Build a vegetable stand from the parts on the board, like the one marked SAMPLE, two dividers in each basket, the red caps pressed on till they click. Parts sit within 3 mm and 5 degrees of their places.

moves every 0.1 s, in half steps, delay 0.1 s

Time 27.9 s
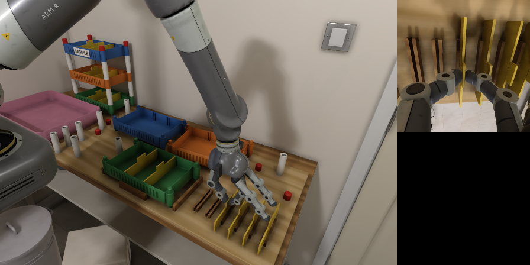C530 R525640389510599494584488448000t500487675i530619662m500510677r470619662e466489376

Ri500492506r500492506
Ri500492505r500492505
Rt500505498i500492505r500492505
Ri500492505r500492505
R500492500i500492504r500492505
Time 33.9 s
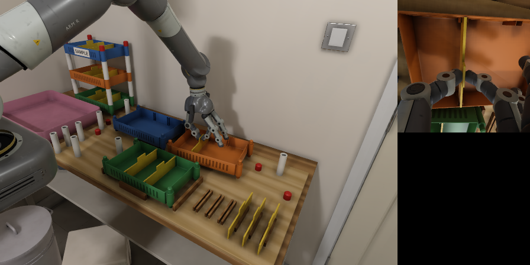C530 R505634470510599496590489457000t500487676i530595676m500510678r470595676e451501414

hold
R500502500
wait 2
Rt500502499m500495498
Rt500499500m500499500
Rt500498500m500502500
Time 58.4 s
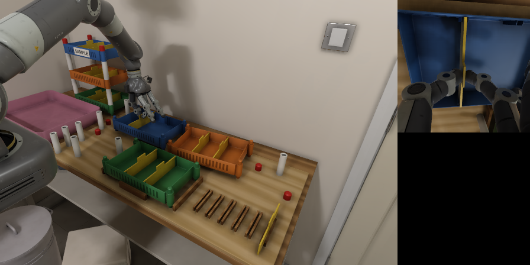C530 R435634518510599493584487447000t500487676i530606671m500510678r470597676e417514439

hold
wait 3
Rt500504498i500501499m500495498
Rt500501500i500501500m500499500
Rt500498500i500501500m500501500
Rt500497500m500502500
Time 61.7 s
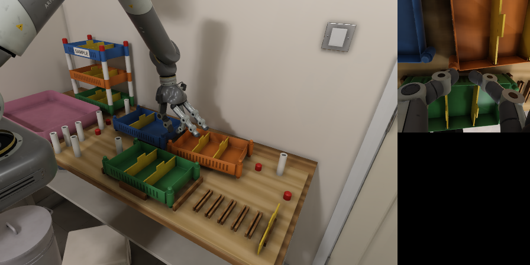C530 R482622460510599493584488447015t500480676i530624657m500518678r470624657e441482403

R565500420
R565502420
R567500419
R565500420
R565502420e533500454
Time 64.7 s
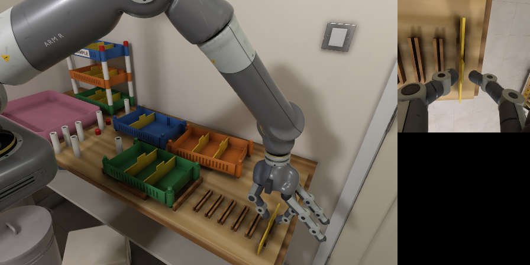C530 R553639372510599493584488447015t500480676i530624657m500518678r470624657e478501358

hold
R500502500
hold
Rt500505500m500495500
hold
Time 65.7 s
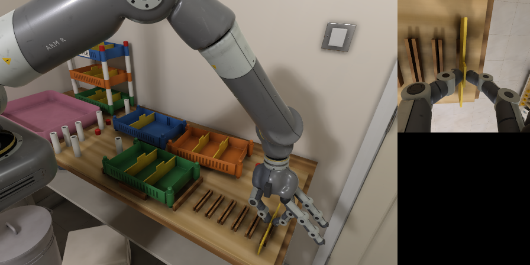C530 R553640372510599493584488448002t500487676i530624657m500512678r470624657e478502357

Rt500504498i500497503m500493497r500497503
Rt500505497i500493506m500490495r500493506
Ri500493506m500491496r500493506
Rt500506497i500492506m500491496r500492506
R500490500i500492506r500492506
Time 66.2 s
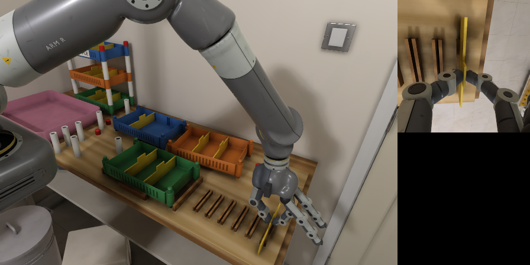C530 R553640372510599493584488448000t500488676i530618663m500511678r470618662e478502357

R500476500i500492506r500492506
R500460500t500506498i500492505r500492505
R498446501i500492505r500492505
R493438506i500493504r500492505
R488438516i500493504r500492505
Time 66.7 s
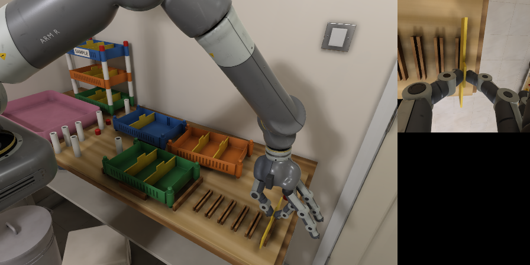C530 R553630372510599493584488447000t500488676i530606671m500511678r470606670e474494357

R479444531r500492504
R467456545i500496502
R456464560499500502500
R447466571i500497501r500497501e469470531
R443468580499500502500e465470532
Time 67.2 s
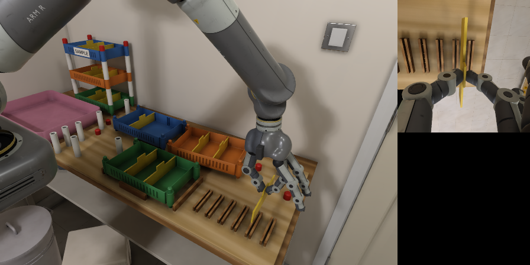C530 R544616384510599493584488448000t500488676i530599675m500511678r470597675e465484363

R441466581i500497501e465470537
R439466581499500502500e465472537
R439468581e466476534
R439472581499500502500e468480534
R440476583e470486535
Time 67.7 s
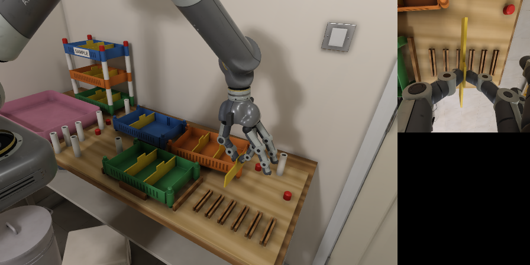C530 R527607407509599492584488448000t500488676i530596676m500511678r470595676e454476373

R439484585499500502500e473490537
R439488585e477496537
R438492584499500502500e480498539
R438496584e480502539
R439496585499500502500e482504540
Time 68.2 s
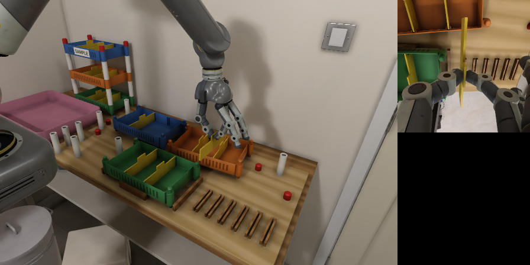C530 R512604428508599491584489448000t500488676i530596676m500511678r470595676e449474382

R437494586e482506540
R437494586e482508540
R438496584e483512542
R438498584499500502500e483514544
R439500585e484518546
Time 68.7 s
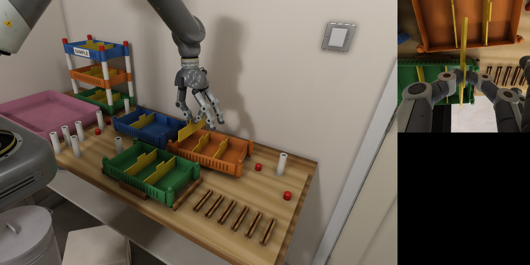C530 R492602454506599490584489448000t500488676i530596676m500511678r470595676e442477396

R437502586e484520546
R436500584e484522548
R438500584499500502500e483526550
R439502585e481532551
R437502586e481534551
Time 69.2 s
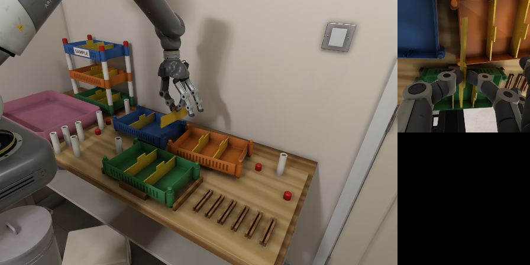C530 R475603478505599488584490448000t500488676i530596676m500511678r470595676e437485410

R436500584e479536551
R441500579500500500500e479538551
R447504573
R457512562501500502500
R467522545
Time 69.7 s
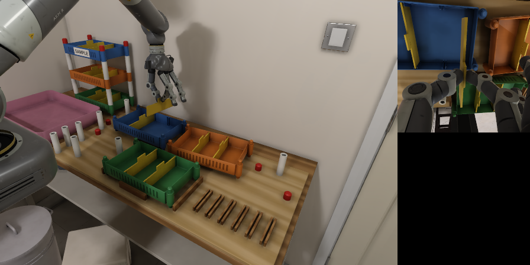C530 R459603500504599487584489448000t500488676i530596676m500511678r470595676e431495423

R477532529
R488542518
R494546508
R499540502
R500526500
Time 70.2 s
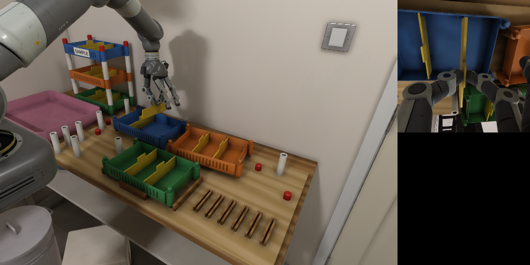C530 R454614506504599487585490448000t500488676i530596676m500511678r470595676e431503429

hold
R499502498
hold
hold
R500508500499502498500
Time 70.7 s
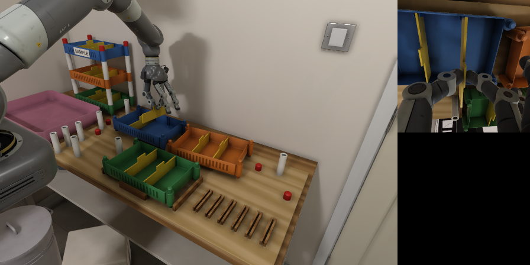C530 R454616506504599487585490448000t500488676i530596676m500511678r470595676e431504429

R498516501497502497500
R498520501497500497500
R500516500
R502512499
R500512500
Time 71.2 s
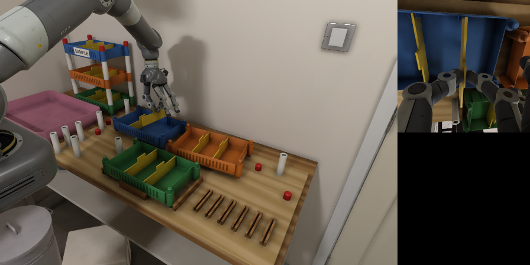C530 R454620506506599486584488447000t500488676i530596676m500511678r470595676e430506431

R500512500
R501510502
R502506501
R503502503502500499500
R501504502505500496500
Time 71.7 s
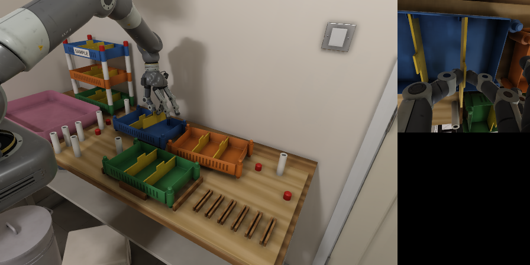C530 R454623507506599486584488447000t500488676i530596676m500511678r470595676e430508432

R498506499505500496500
R497506497505500496500
R499506496507500496500
R498508494507500496500
R499508496505500496500
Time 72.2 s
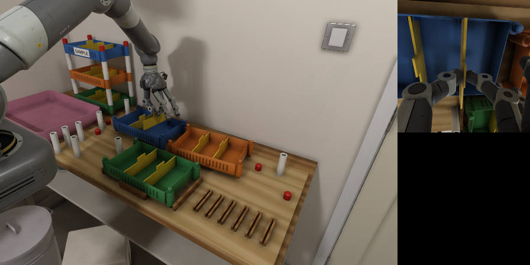C530 R454625506509599491584488447000t500488676i530596676m500511678r470595676e429504430

R498510499
R498514499
R499520498
R499526498e509514504
R499528498
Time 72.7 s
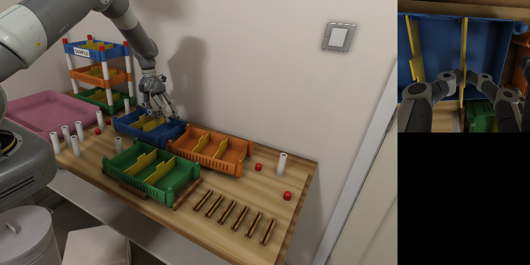C530 R453629506510599493584487446000t500488676i530596676m500511678r470595676e430506431

R499526498
R500520500
R500510500
R500504500
hold
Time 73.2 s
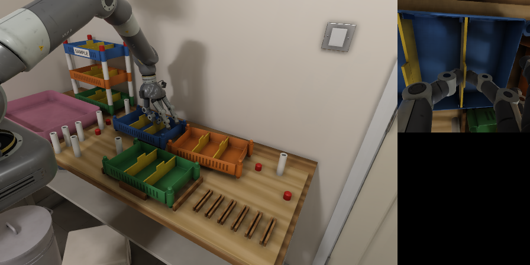C530 R453635506510599493583487446000t500488676i530596676m500511678r470595676e431508432

R500500500
hold
Rt500505498i500499500m500493498
Rt500502499m500498499
Rt500499500i500501500m500501500
R500498500t500498500i500501500m500502500
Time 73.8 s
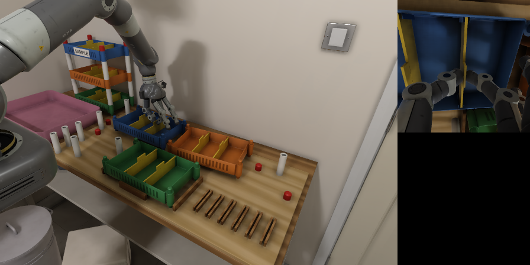C530 R453635506510599493583487446001t500488676i530595676m500512678r470595676e431508432

Rt500496500m500503500
Rt500495500m500504500
Rt500493500i500514492m500505500r500514493
Ri500517490r500520489
Ri500516490r500520488
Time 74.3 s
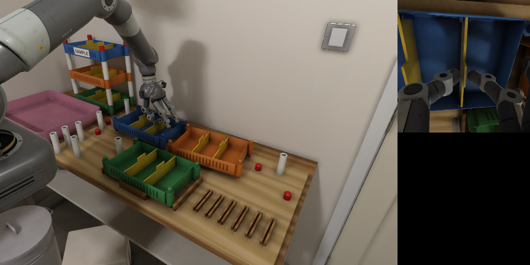C530 R453635506510599493583487446014t500481676i530606670m500517678r470606670e431508432

Ri500514490r500516489
R500498500t500496500i500511492m500504500r500511491
R500486500t500489500i500509494m500511500
R498472499i500506495r500504497
R488464493
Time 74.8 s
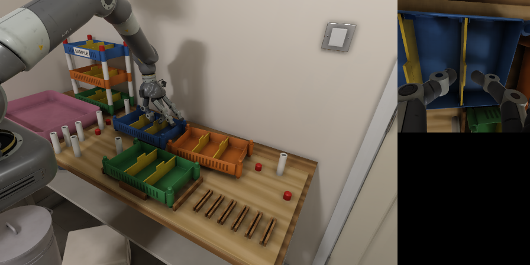C530 R453632506510599493583487446031t500472676i530623658m500526678r470623658e430506431

R476462488i500502498
R463468485i500503497
R452476482501500502500
R433488477i500504496
R416498475501500502500
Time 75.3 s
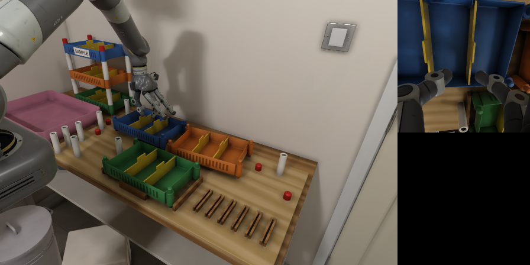C530 R441624501510599494584489446037t500469676i530621660m500529678r470625657e425496427

R407506480i500503497e470478496
R405510485501500502500
R402512492
R402512498501500502500i500503497
R403514508501498504500
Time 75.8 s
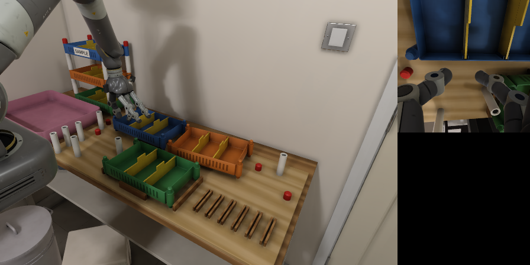C530 R414627498509600495584490446037t500469676i530620661m500529678r470625657e414492428

R404516514i500503497
R410520521501500502500i500503497
R417526523501500502500i500503497
R430530524i500507494e473534524
R444532522
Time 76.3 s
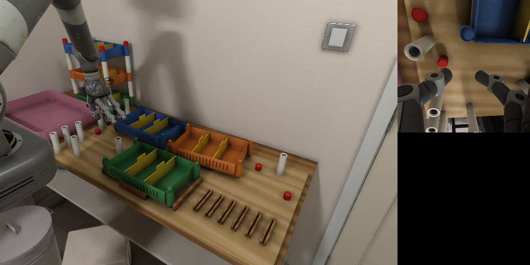C530 R390633504507600495584492447037t500469676i530618663m500529678r470625657e403499435

R461530517i500508493
R474524511502500501500i500503497
R489512505
hold
hold
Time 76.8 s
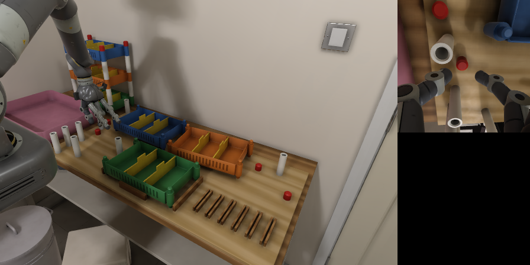C530 R384638506506600496584492446037t500469676i530625657m500529678r470624657e399504438

R500500500
R500504500
R500524500
R499544498501500502500t500501500m500499500
R501546498t500504499i500498502m500494499r500498502
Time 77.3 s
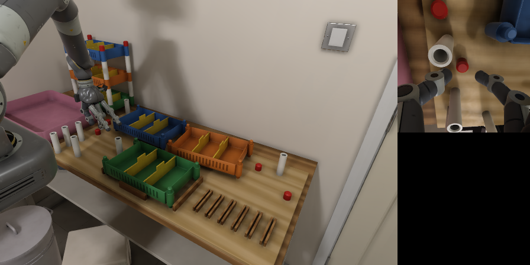C530 R384644506506600496584493447037t500469676i530625657m500529678r470624657e399507439

R504536499t500503500i500500501m500497500r500500499
R502522499t500504499i500499501m500496499r500499500
R500514500t500501500i500500499m500501500r500501499
Rm500501500r500503497
Ri500504497r500503497
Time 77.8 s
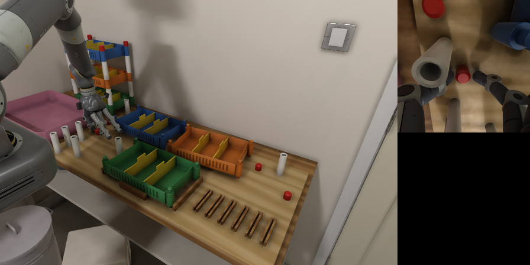C530 R384650506505600496584493447030t500472676i530621661m500526678r470621660e399511441

Rt500504500i500504496m500497500r500504496
Rm500496500
Rt500505500m500496500
Rt500501500m500499500
Rt500503499i500498502m500495499r500503497
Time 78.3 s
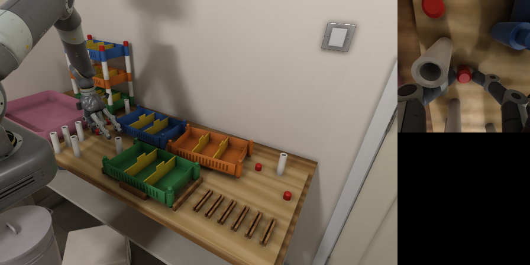C530 R384650506505600496584493447023t500476676i530624657m500522678r470620661e399511441

Rt500506498i500494505m500490497r500499500
Rt500507498i500493506m500489497r500495504
Rt500507498i500492506r500494505
Rt500507498i500492506m500490497r500495503
Rt500507498i500492506r500497502
